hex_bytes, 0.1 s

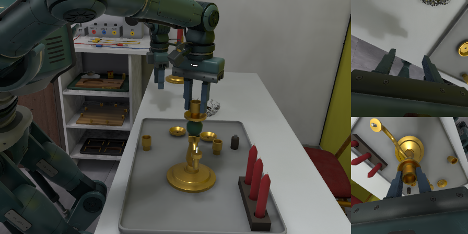R 60 305 741, 0 100 0, -90 0 44, 29. L -47 397 1180, 0 100 1, 25 0 -97, 60. Base. Camera 519, 1 41 91, 100 -4 0

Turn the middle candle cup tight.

8008008008027FE7F85F4800800800800800800742800800800
